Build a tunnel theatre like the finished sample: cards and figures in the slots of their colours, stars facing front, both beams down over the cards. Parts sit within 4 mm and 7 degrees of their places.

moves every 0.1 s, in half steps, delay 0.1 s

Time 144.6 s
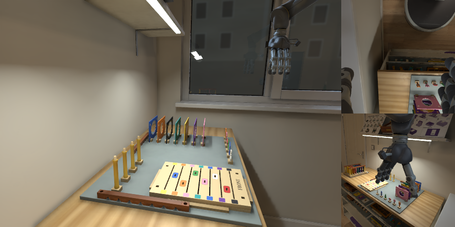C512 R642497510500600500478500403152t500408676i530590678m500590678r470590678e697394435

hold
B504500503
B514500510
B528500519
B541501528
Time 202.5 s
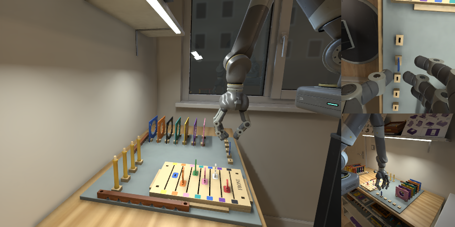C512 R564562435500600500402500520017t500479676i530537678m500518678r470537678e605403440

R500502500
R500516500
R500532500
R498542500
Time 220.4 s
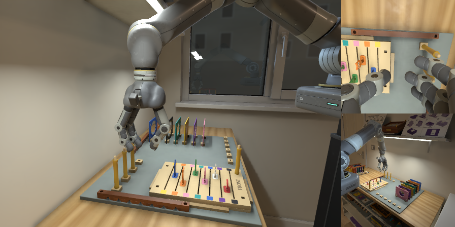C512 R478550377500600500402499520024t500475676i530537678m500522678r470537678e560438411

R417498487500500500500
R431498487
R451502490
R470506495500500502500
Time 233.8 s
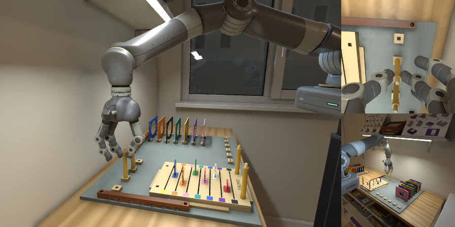C512 R464562389500600500402500520008t500482677i530537678m500513680r470537678e553455413

R500496500
R500480500
R502464500
R509462497
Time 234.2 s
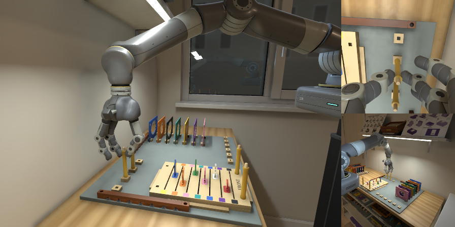C512 R464560389499600500402499520008t500483676i530537678m500514680r470537678e553453413

R516470490
R531484481500500500500e517464509
R549492473501500504500
R571498460501500506500
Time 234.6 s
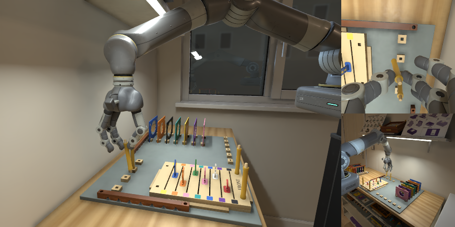C512 R469554386499600500402499520007t500484676i530537678m500514680r470537678e557444414

R587498449501500506500
R585500450501500506500
R571500458501500506500
R549502473
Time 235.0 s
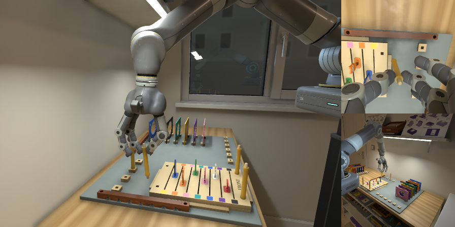C512 R488554375492600501402492520007t500484676i530537678m500514680r470537678e566429411

R526504486500500500500
R509504495
hold
hold
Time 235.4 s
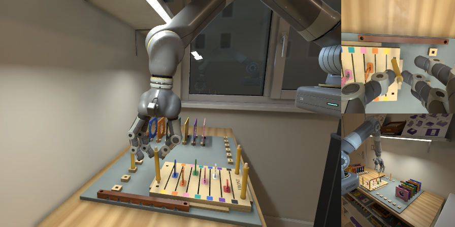C512 R492555373492600502402492520007t500484676i530537678m500514680r470537678e567427410

R502502498502500502500
R504506499501500506500
R504506499501500508500
R504508501501500508500
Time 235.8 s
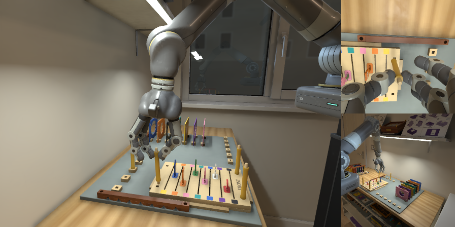C512 R492556373488599502403488520007t500484676i530537678m500514680r470537678e568426409

R502512500501500506500
R500516500
R500516500
R500516500e493510503
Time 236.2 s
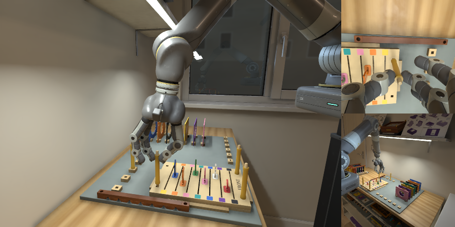C512 R493559373486599503403485520007t500484676i530537678m500514680r470537678e568427408

Re495506503
hold
hold
hold
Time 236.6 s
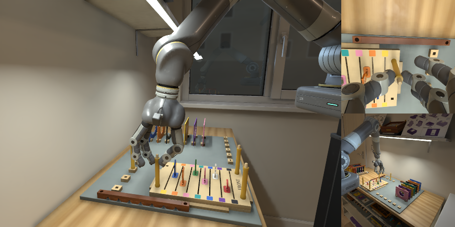C512 R493560373486599503403485520007t500484676i530537678m500514680r470537678e567427409

Rt500491500m500508500
Rt500489499m500506499
Rt500490498m500506499
Rt500492500m500505500
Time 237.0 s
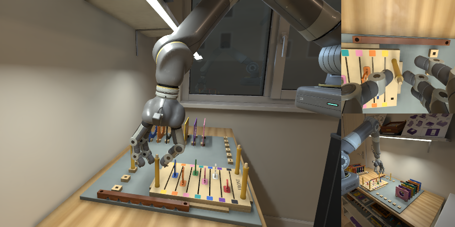C512 R493560373486599503403485520021t500476675i530537678m500520679r470537678e567427409

Rt500498501m500503500
Rt500501502
Rt500502501m500500499
Rt500502500m500500499
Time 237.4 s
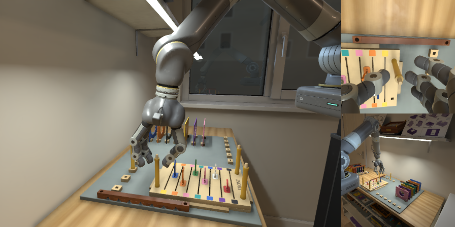C512 R493560373486599503403485520025t500474676i530537678m500522679r470537678e567427409

hold
Rt500501500
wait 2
R500482500
R500466500
R498458502
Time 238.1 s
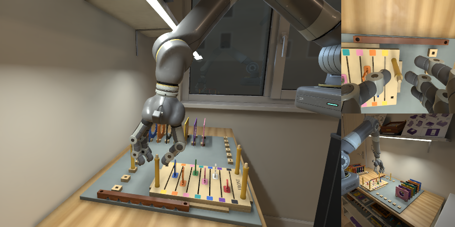C512 R493556373485599503403485520024t500475676i530537678m500522678r470537678e569425409

R495462505
R487472516500500498500
R480486527501500496500
R467496541499500494500
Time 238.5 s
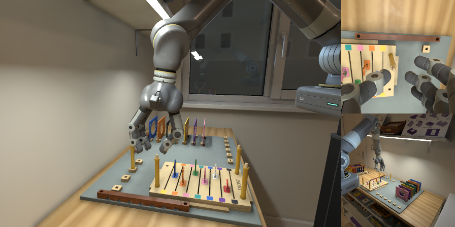C512 R490550376487599503403486520024t500475676i530537678m500522678r470537678e570424411

R455500556497500491500
R445500568497500491500
R438500573498500490500e468552538
R438500573500500490500e465560533
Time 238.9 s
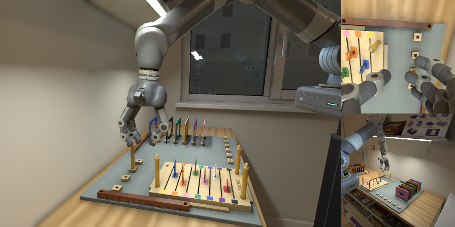C512 R479550390494600501402494520024t500475676i530537678m500522678r470537678e564433418

R443502570499500492500e468558523
R455500556499500494500
R470500538499502496500
R483504520
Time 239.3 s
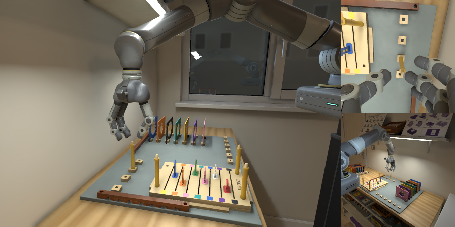C512 R468550403500600500402500520024t500475676i530537678m500522678r470537678e558444422

R490508511500500500500
hold
R500502502
hold
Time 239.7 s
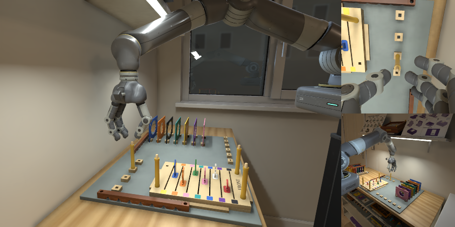C512 R467551404500600500402500520024t500475676i530537678m500522678r470537678e557446422

hold
R500514500
R500528498
R500538498
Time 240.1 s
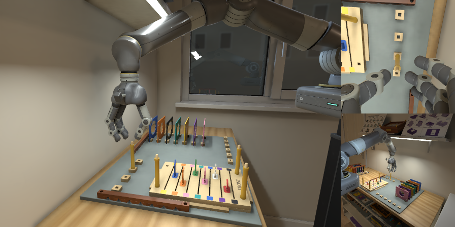C512 R468554404500600500402500520024t500475676i530537678m500522678r470537678e557447422

R500540500
R500534500
R500526500
R500512500
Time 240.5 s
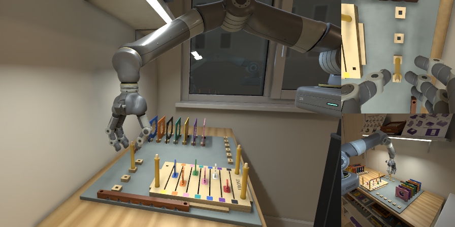C512 R467562403500600500402500520024t500475676i530537678m500522678r470537678e555451422

R500502500
hold
hold
Rt500508500m500493501
hold
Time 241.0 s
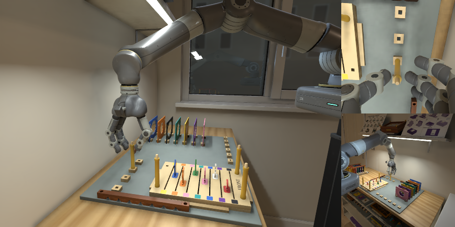C512 R467562403500600500402500520022t500476676i530537678m500521679r470537678e555451422

Rm500493500
Rm500492499
Rt500502500m500492498
Rt500503500m500489498
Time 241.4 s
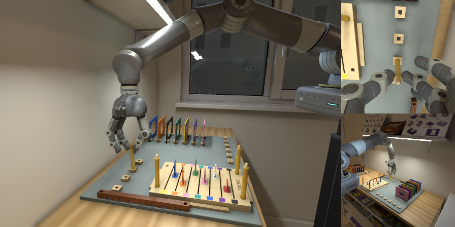C512 R467562403500600500402500520010t500482676i530537678m500515679r470537678e555451422

Rt500505499m500488496
Rt500507498m500487495
Rt500509497
Rt500511496m500487495
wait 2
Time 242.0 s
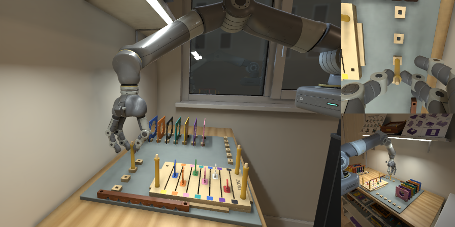C512 R467562403500600500402500520008t500482677i530537678m500513680r470537678e555451422

R500482500
R502464500
R508460501
R518470501
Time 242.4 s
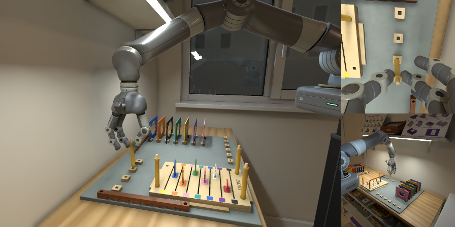C512 R468557403499600500402499520008t500483676i530537678m500514680r470537678e557447422

R532482501
R552494502502500502500
R577498502501500506500
R593498502501500508500e555422523
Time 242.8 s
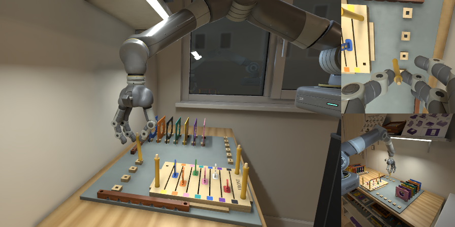C512 R477554404498600501402498520007t500483676i530537678m500514680r470537678e564435425

R595498503501500506500e554430518
R585500503501500504500e547444509
R559504501502500502500
R532504501
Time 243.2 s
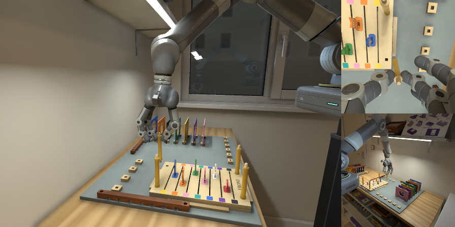C512 R496554404492600502402492520007t500483676i530537678m500514680r470537678e574422427

R514502500
R504502501
hold
R498500500500500500500
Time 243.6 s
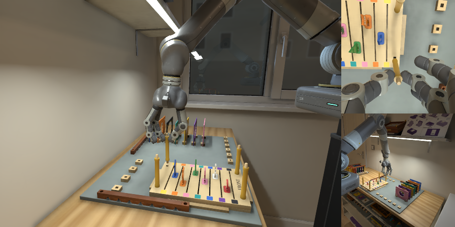C512 R498555404492600502402492520007t500483676i530537678m500514680r470537678e575422427

hold
R500500500
R502508498500500502500
R504516499499500504500
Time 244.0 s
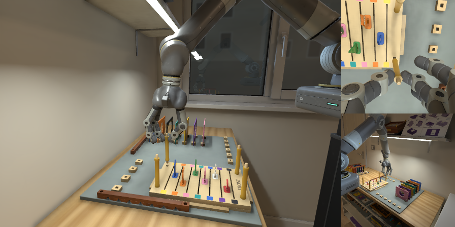C512 R498555404492600502402491520007t500483676i530537678m500514680r470537678e575422427

R502518498499500504500
R500516500
R500514500
R500514502
